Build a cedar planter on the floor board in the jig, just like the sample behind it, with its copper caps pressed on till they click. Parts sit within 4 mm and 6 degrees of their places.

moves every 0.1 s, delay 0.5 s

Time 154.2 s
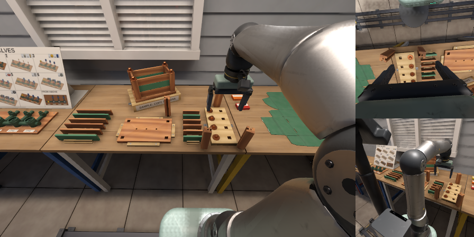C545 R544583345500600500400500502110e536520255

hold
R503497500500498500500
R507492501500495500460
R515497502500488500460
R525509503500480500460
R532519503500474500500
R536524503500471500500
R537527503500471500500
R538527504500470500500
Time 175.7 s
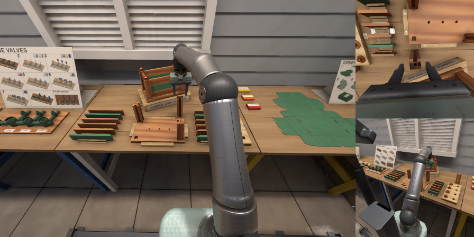C545 R505613411500600500400500495058e527550324

R499516502500501500500
R499523503500502500500
R498526502500502500500
R499521501
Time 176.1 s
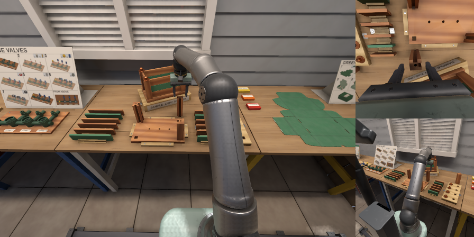C545 R505614411500600500400500496058e527550324

R500514500
R500507500
R500504500
hold
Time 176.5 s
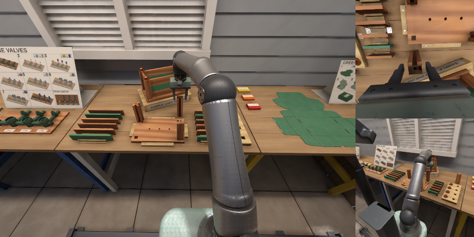C545 R504622412500600500400500497058e526551325

R500500500
R500500501500500500460
R500500500500500500460
R500500500500500500460
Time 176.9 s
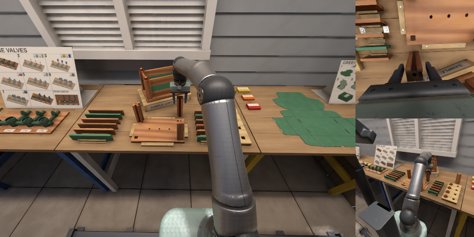C545 R504627412500600500400500498058e526552326

R500500500500500500490
R500500500500500500490
R500500500500500500490
hold
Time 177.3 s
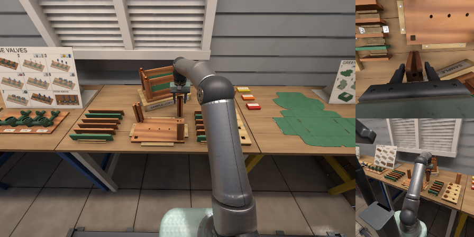C545 R504627413500600500400500498038e526553326

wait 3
R500488498
R500476493
R500472480500502500500
R501477468500503500500
R502485464500503500500
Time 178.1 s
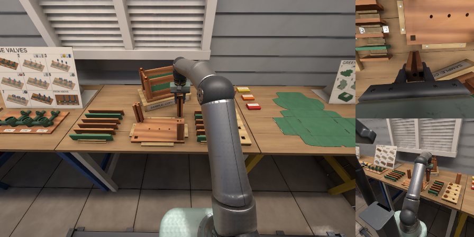C545 R504627413500600500400500498036e526553326

R501496468
R500507481499501500500
R500511494
R500510500
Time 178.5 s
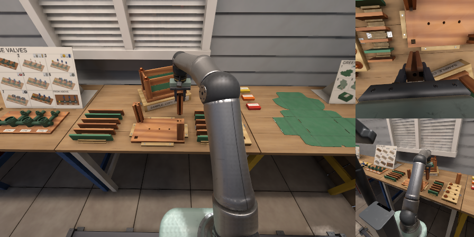C545 R504618406500600500400500500036e526548322

R500505500
hold
hold
R501502500
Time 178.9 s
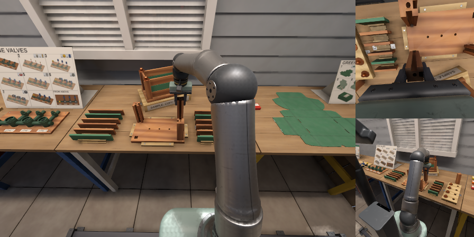C545 R504618396500600500400500502036e528538311

R501505500
R501510500
R500513500
R500509500
hold
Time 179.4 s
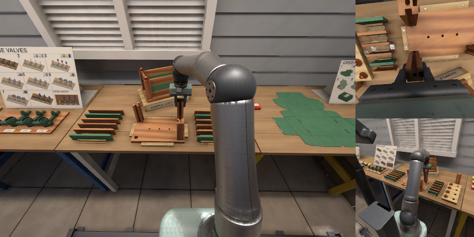C545 R504620396500600500400500502036e528539311

hold
R500504500
R500507500
R500506500
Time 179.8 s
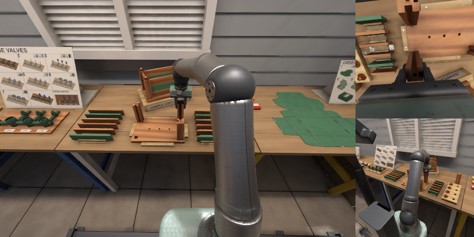C545 R505624396500600500400500502036e528539312

R500503500500500500522
R500502500
hold
hold
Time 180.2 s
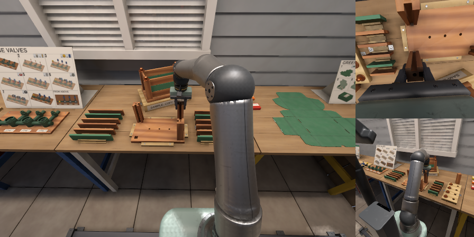C545 R505625396500600500400500502036e528539312

hold
hold
R500487500
R502473501
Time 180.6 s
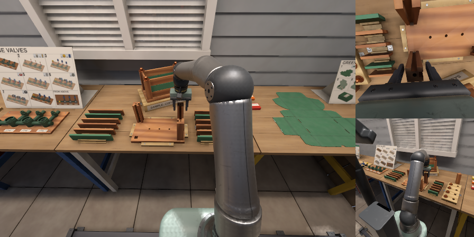C545 R505627396500600500400500502058e528540313

R507458503501498500500
R513450508502496500500
R524450514503494500500
R535457521504491500500
R545470527505488500500
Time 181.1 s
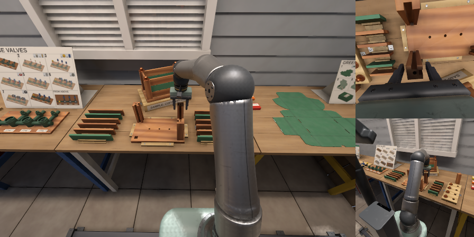C545 R505623396500600500400500502058e528539312

R551483529506486501500
R554494532506486501500
R554500532507486501500
R553504532507485502500
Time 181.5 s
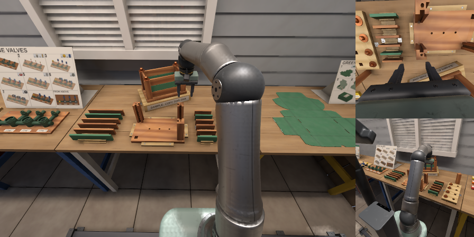C545 R513603400500600504400500495058e530537310

R553505531506486502500
R550507530506487502500
R544509528506488503500
R530513521504492502500
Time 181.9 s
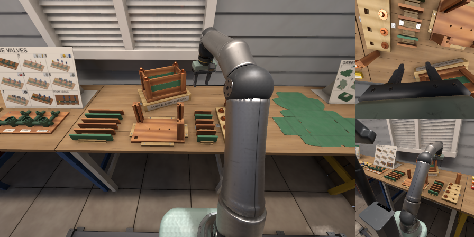C545 R535596413497599512403500474058e539541315

R515516515
R504510507501499500500
hold
R500499500
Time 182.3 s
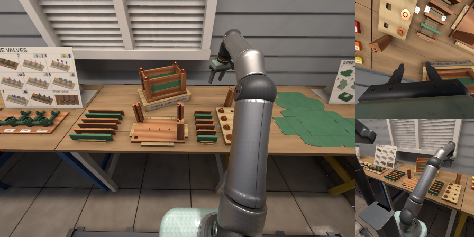C545 R558598426490598519411500454058e551551324

hold
hold
B500498500
B500490500
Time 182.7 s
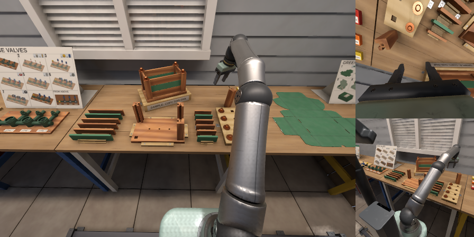C545 R564603431487597521414500450058e557560330

B500475500
B500461500
B500453500
B500454500
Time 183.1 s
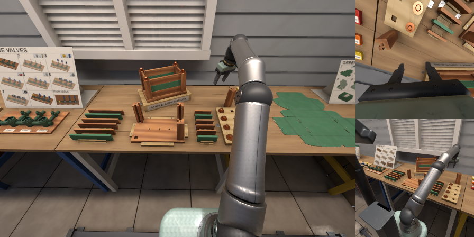C545 R564603431487597521414500450058e557560331

B500463500
B500479500
hold
hold
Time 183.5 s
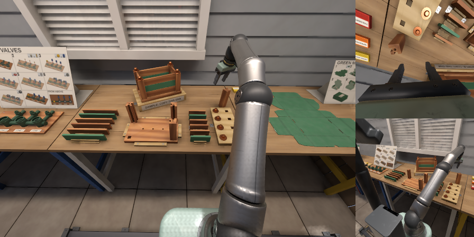C545 R564603431488597522414500450058e554560330

hold
hold
hold
hold
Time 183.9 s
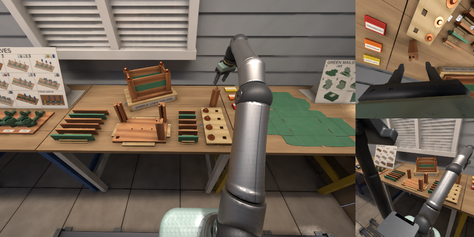C545 R564603431487597522414500450058e556560330

R500511504
R500521509
R501523510
R501518507
R501511504
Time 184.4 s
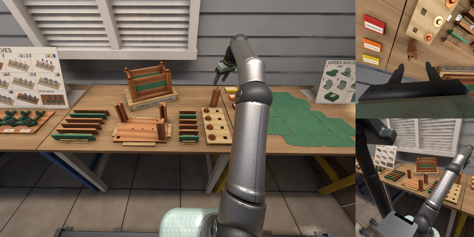C545 R564603431487597522414500450058e557560330

R500505502
R500501501
hold
hold
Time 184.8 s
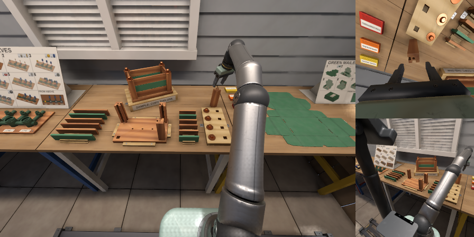C545 R564610434487597521414500450058e557563333

hold
R500508499
R499517499
R499524500
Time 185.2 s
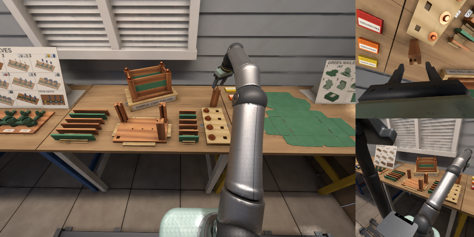C545 R564613436487597522414500450058e557565334

R499527500
R500523500
R500515499
R500508499
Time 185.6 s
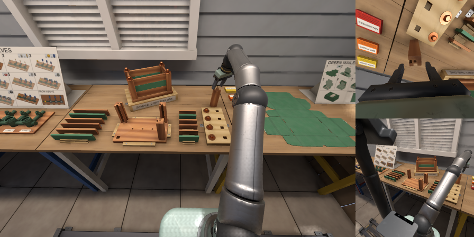C545 R564616435487597521414500450058e557565334

R500503500
hold
R500501500500500500460
R500500500500500500460
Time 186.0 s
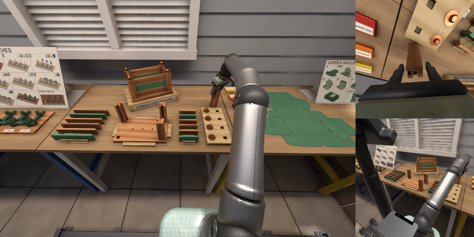C545 R564626435487597521414500450058e558564333

R500500500500500500460
R500500500500500500490
R500500500500500500490
R500500500500500500490
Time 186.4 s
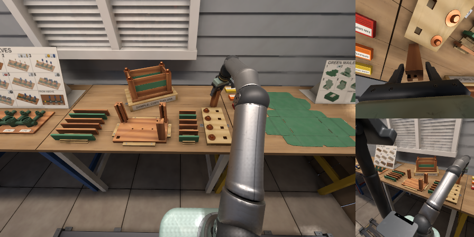C545 R564627435487597522414500450058e558564333

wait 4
R500489499
R500476499
R499462496
R499458495
R499463495
R499475497
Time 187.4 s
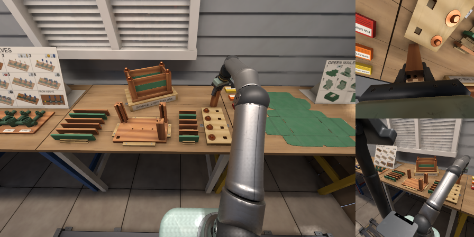C545 R564627435487597522414500450036e558564333

R499488498
R500496499
hold
hold
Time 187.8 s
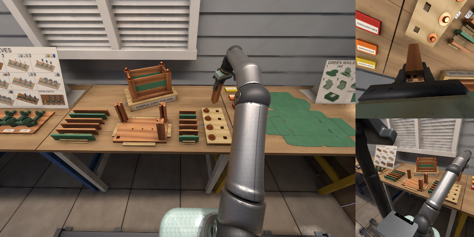C545 R564613434487597522414500450036e557562332

B500501500
B500506500
B500514500
B500524500
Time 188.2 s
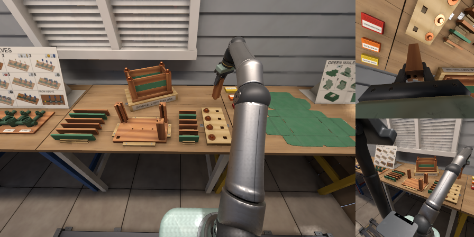C545 R563606433487597522414500450036e556561332

B500534500
B500542500
B500550500
B500556500
B501561500
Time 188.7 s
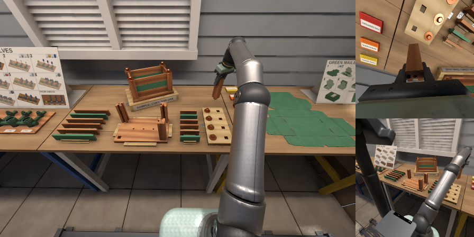C545 R563606433487597522414500450036e556561332

B501565500
B500567500
B500567500
B500566500
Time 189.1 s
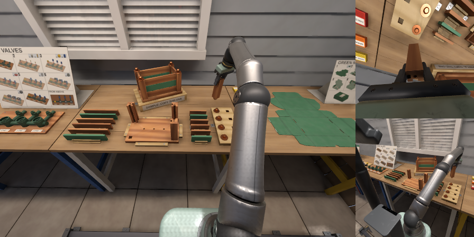C545 R563606433487597521414500450036e556561332

B500564500
B501561500
B501556499
B500549499
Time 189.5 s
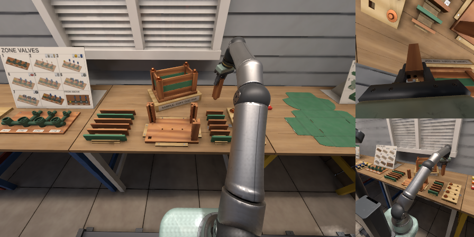C545 R563606433487597522414500450036e557561332

B500541500
B500533500
B500524500
B500514500
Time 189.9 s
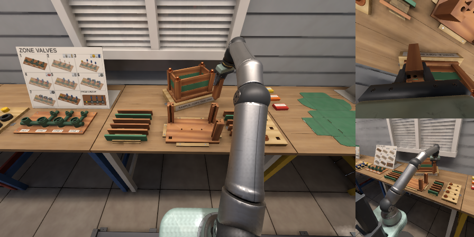C545 R563606433487597522414500450036e557561332

hold
hold
hold
hold
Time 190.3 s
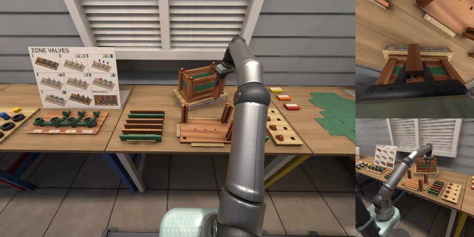C545 R564606433488597521414500450036e557561331

hold
hold
R493501490500502500500
R484503478500505500500
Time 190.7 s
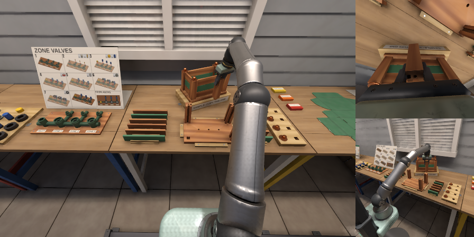C545 R563606433487597522414500450036e556561332

R475502464500508500500
R470505456500510500500
R466506449500511500500
R464507447499512500500
R463507446499512500500
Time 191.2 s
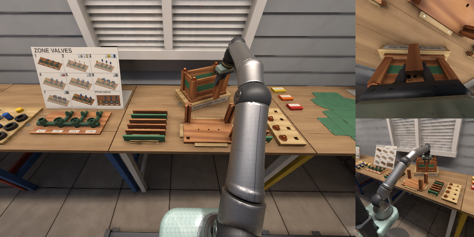C545 R562607431487597521413500451036e556558329

R463507446499512500500
R464507446499512500500
R464507448499512500500
R464507448499512500500
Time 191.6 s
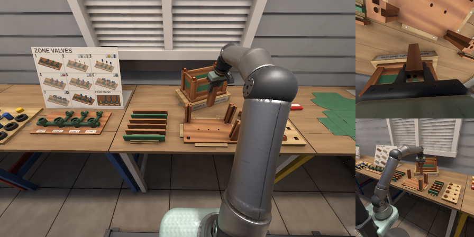C545 R549609413491597524407500464036e549538310

R465507450499511501500
R471506458499509501500
R479506469499507500500
R488510483500504500500
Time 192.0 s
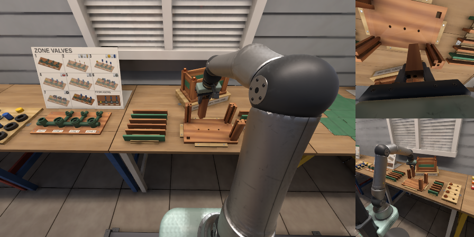C545 R533612390496597525402500482036e540526289

R495514493
R499512498
R499506500
R500502500
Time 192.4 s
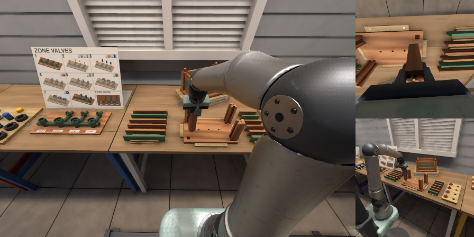C545 R518615369499597525400500498036e535522273

hold
hold
hold
R500501500
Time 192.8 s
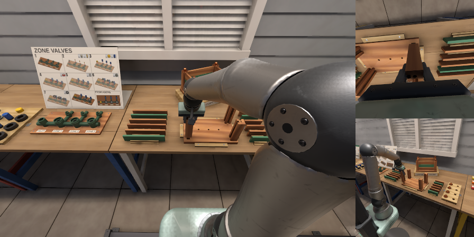C545 R515620364500597526400500502036e534521271

R501503500
R501508500
R501512500
R500509500
hold
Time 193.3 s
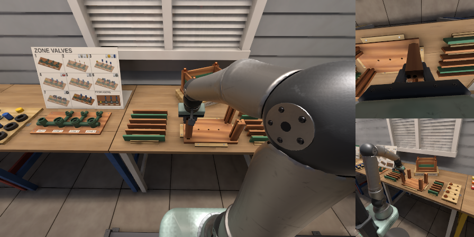C545 R515620364500597526400500502036e534521272

hold
R500504500
R500507500
R500506500
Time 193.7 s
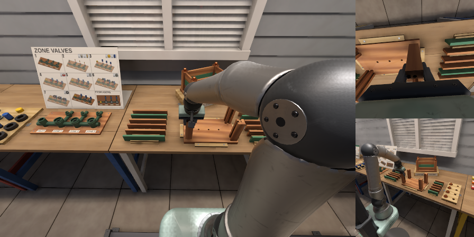C545 R515624364500597525400500502036e534522273

R500504500500501500522
hold
hold
hold
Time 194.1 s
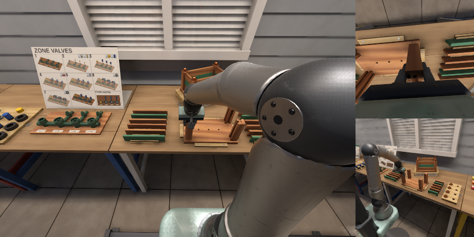C545 R515626364500597525400500502036e534522274

hold
hold
R501487500
R503471500500501500500
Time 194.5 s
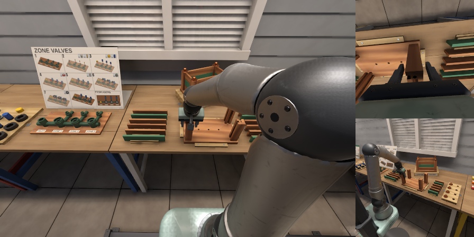C545 R515627364500597525400500503058e534522275

R509456500499504500500
R517449501498508500500
R531451501497514500500
R543461502497519500500
R552476503496523501500
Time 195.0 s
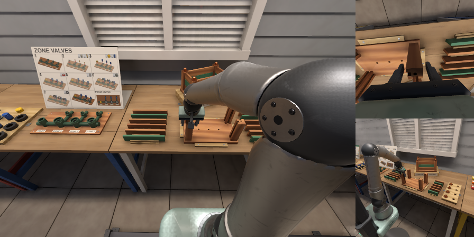C545 R516623364500597525400500503058e534522274

R556488502496525501472
R557498502496526502500
R557504502496526502500
R557510503496526502500
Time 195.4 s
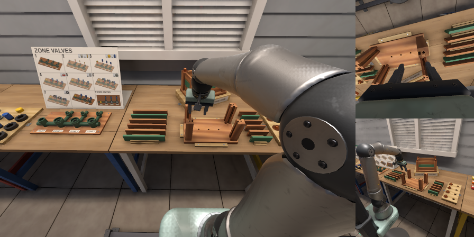C545 R529601365505598521403500523058e536521265

R556513503497526502500
R555515502497526502500
R555517502498526503500
R554520503498525503500
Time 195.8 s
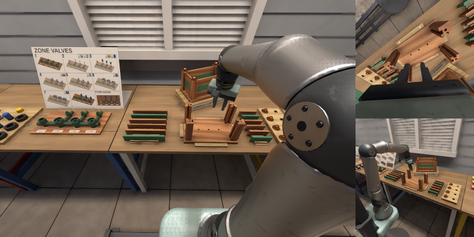C545 R550598365508599514416499555030e538521268

R553524503498524503500
R551529503499524503500
R549534503500523503500
R543542503500520503500
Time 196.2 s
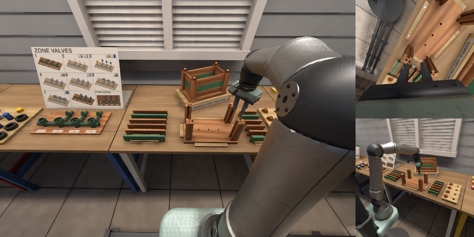C545 R578605366507600505448500586030e544524281

R536549502500517503500
R525555501500512502500
R515554501500507500500
R506542501500503500500
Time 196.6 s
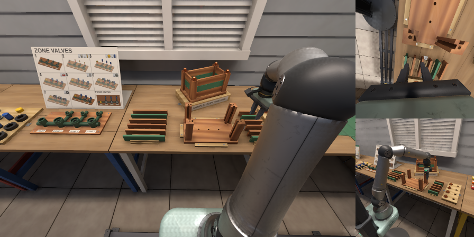C545 R598615367504600501478500598030e550528291

R502527500
R500514500
R499506500
R499502500
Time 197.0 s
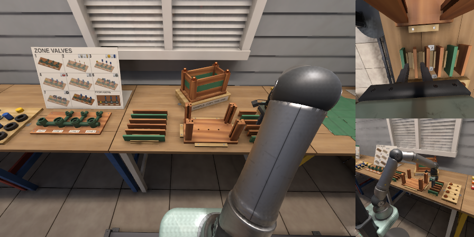C545 R612638368499600500501500600030e560537304

hold
hold
hold
R500500500500500500470
